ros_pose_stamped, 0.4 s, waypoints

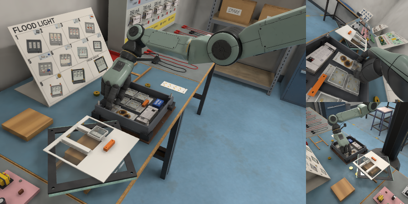R 711 116 36, -1 7 -100, -6 100 7, 8, tips 21 56 145, 27 113 151, 7 53 89, -14 49 80. Base. Camera 219 690 576, 42 -71 -57, -81 -57 13
pose: {position: {x: 0.7108, y: 0.1163, z: 0.0360}, orientation: {x: 0.032, y: -0.999, z: -0.034, w: 0.002}}
gripper: {position: 0.0084}
thumb: {thumb_x: 0.0209, thumb_y: 0.0557, thumb_z: 0.1448}
index: {index_x: 0.0275, index_y: 0.1135, index_z: 0.1505}
middle: {middle_x: 0.0075, middle_y: 0.0529, middle_z: 0.0891}
ring: {ring_x: -0.0135, ring_y: 0.0485, ring_z: 0.0797}
base: {forward: 0.0000, left: 0.0000, turn_left: 0.000}

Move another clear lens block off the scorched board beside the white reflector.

pose: {position: {x: 0.7112, y: 0.1153, z: 0.0417}, orientation: {x: 0.034, y: -0.999, z: -0.033, w: 0.002}}
gripper: {position: 0.0000}
thumb: {thumb_x: 0.0202, thumb_y: 0.0638, thumb_z: 0.1412}
index: {index_x: 0.0277, index_y: 0.1057, index_z: 0.1515}
middle: {middle_x: 0.0075, middle_y: 0.0529, middle_z: 0.0892}
ring: {ring_x: -0.0135, ring_y: 0.0485, ring_z: 0.0798}
